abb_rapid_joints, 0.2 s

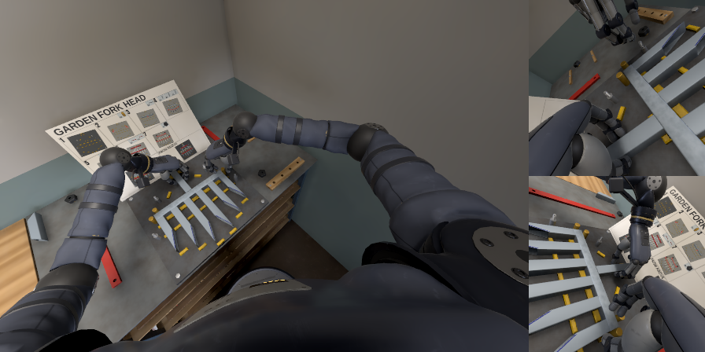R joints 67 24 -80 92 72 -54 -5, 521 38 963, 0 0 -100, 34 94 0, 31, tips 15 24 124, 24 70 126, 7 70 125, -10 40 66, -21 39 60. L joints 31 29 -22 82 62 -76 -46, 571 213 890, 0 1 -100, -48 88 1, 26, tips 15 -26 124, 24 -67 125, 7 -67 126, -10 -43 56, -22 -41 51. Torso joints 778. Base. Head -14 56. Camera 119 -17 1477, 54 -14 -83, -25 -97 0
T_ROB_R: MoveAbsJ [67.2,23.9,-80.4,92.1,72.0,-53.9,-4.5], vmax, fine, tool0;
T_ROB_R: g_MoveTo 31.3;
T_ROB_R: Set_thumb [15.1,23.8,124.2];
T_ROB_R: Set_index [24.1,70.3,125.8];
T_ROB_R: Set_middle [6.6,69.8,125.3];
T_ROB_R: Set_ring [-10.0,40.0,65.9];
T_ROB_R: Set_little [-21.5,39.0,59.7];
T_ROB_L: MoveAbsJ [30.6,29.4,-22.3,82.5,62.4,-75.9,-46.1], vmax, fine, tool0;
T_ROB_L: g_MoveTo 26.0;
T_ROB_L: Set_thumb [15.0,-26.2,124.2];
T_ROB_L: Set_index [23.6,-67.3,125.3];
T_ROB_L: Set_middle [7.0,-67.0,125.7];
T_ROB_L: Set_ring [-10.2,-42.6,56.0];
T_ROB_L: Set_little [-21.9,-41.5,51.0];
Set_torso [778.0];
Set_base [0.0,0.0,0.0];
Set_head [-14.5,56.0];

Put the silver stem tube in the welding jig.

T_ROB_R: MoveAbsJ [67.3,23.9,-80.4,92.1,71.9,-54.0,-4.4], vmax, fine, tool0;
T_ROB_R: Set_thumb [15.0,23.8,124.2];
T_ROB_R: Set_index [24.1,70.5,125.8];
T_ROB_R: Set_middle [6.7,70.4,125.2];
T_ROB_R: Set_ring [-10.0,40.0,66.0];
T_ROB_R: Set_little [-20.9,39.0,59.2];
T_ROB_L: MoveAbsJ [29.8,31.4,-20.2,86.5,61.9,-76.9,-40.4], vmax, fine, tool0;
T_ROB_L: g_MoveTo 29.6;
T_ROB_L: Set_thumb [15.1,-24.2,124.3];
T_ROB_L: Set_index [23.6,-69.0,125.3];
T_ROB_L: Set_middle [6.6,-68.8,125.8];
T_ROB_L: Set_ring [-10.6,-42.1,56.5];
T_ROB_L: Set_little [-21.2,-40.7,51.7];
